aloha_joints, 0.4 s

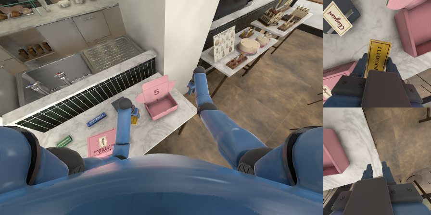R joints 4 42 49 0 -92 -33, 669 -256 126, 0 0 -100, 49 -87 0, 30. L joints -1 -1 113 0 -104 -5, 449 207 118, 14 -1 -99, -11 -99 0, 54. Torso joints 757. Base. Head 0 60. Camera 97 0 865, 50 0 -87, 0 -100 0
[-0.019, -0.020, 1.967, 0.008, -1.811, -0.087, 0.58, 0.067, 0.740, 0.859, -0.001, -1.599, -0.580, 0.32, 0.757, 0.000, 0.000, 0.000, 0.001, 1.052]

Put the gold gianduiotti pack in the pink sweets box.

[-0.241, 0.160, 1.744, -0.049, -1.774, 0.335, 0.55, 0.068, 0.740, 0.859, -0.001, -1.599, -0.580, 0.32, 0.757, 0.000, 0.000, 0.000, -0.002, 1.051]
